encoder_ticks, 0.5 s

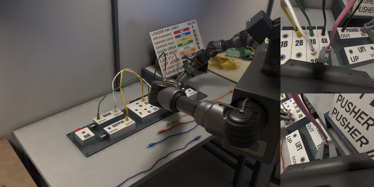R joints 88 67 -119 78 -19 29 -114, 595 -478 78, 47 54 -70, 76 -65 1, 12. L joints 82 -16 -113 70 -29 -34 -55, 582 -239 75, 59 -50 -64, -65 -76 0, 12. Torso joints 727. Base. Camera -39 1066 1002, 44 -73 -53, -86 -51 0
3052,2812,697,2935,1834,2380,752,12,2984,1862,767,2842,1715,1657,1421,12,727,0,0,2048

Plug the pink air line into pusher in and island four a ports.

3023,2793,697,2906,1850,2391,754,0,2968,1852,755,2809,1725,1676,1407,0,726,0,0,2048
